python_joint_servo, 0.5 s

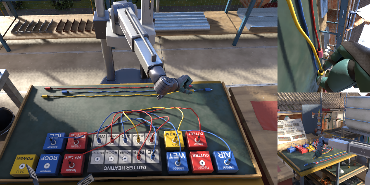R joints -15 90 205 59 -105 -166, 634 347 55, 16 78 -60, -98 18 -4, 0, tips 14 37 122, 16 60 122, 7 32 69, -8 28 63, -17 31 55. Torso joints 575. Base. Camera 1295 37 849, -64 3 -77, 6 100 0
arm.servo_j([-0.263, 1.566, 0.205, 1.023, -1.825, -2.904])
arm.gripper.move(0.000)
arm.move_thumb(0.014, 0.037, 0.122)
arm.move_index(0.016, 0.060, 0.122)
arm.move_middle(0.007, 0.032, 0.069)
arm.move_ring(-0.008, 0.028, 0.063)
arm.move_little(-0.017, 0.031, 0.055)
torso.move(0.575)
base.move(0.000, 0.000, 0.000)

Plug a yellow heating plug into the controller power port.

arm.servo_j([-0.229, 1.674, 0.209, 1.002, -1.734, -2.675])
arm.gripper.move(0.001)
arm.move_thumb(0.017, 0.056, 0.114)
arm.move_index(0.018, 0.047, 0.118)
arm.move_middle(0.007, 0.032, 0.070)
arm.move_ring(-0.008, 0.028, 0.062)
arm.move_little(-0.016, 0.031, 0.057)
